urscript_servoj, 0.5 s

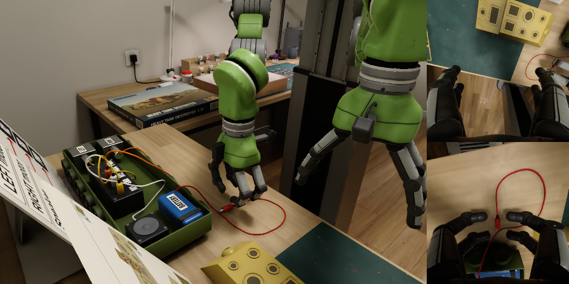R joints -48 17 20 65 45 -128 6, 408 163 35, 0 -1 -100, 4 100 -1, 28, tips 19 -23 131, 18 21 131, -18 22 131, -18 -21 131. L joints 33 -40 92 63 64 -152 139, 365 383 168, 0 0 -100, 31 -95 0, 126, tips 18 74 147, 18 -74 147, -18 -74 147, -18 74 147. Torso joints 766. Base. Camera 721 554 420, -49 -74 -46, -83 55 0
servoj([-0.8361, 0.3049, 0.3431, 1.1313, 0.7933, -2.2329, 0.1061]) # right
rq_move(198) # right
set_thumb([0.019, -0.023, 0.131]) # right
set_index([0.018, 0.021, 0.131]) # right
set_middle([-0.018, 0.022, 0.131]) # right
set_ring([-0.018, -0.021, 0.131]) # right
servoj([0.5740, -0.7043, 1.5976, 1.1051, 1.1093, -2.6583, 2.4221]) # left
rq_move(0) # left
set_thumb([0.018, 0.074, 0.147]) # left
set_index([0.018, -0.074, 0.147]) # left
set_middle([-0.018, -0.074, 0.147]) # left
set_ring([-0.018, 0.074, 0.147]) # left
set_torso([0.766])
set_base([0.000, 0.000, 0.0000])

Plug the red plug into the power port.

servoj([-0.8461, 0.3055, 0.2977, 1.1177, 0.7355, -2.1374, 0.0581]) # right
rq_move(211) # right
set_thumb([0.019, -0.020, 0.130]) # right
set_index([0.018, 0.020, 0.131]) # right
set_middle([-0.018, 0.020, 0.130]) # right
set_ring([-0.018, -0.020, 0.130]) # right
set_base([0.000, 0.000, 0.0001])
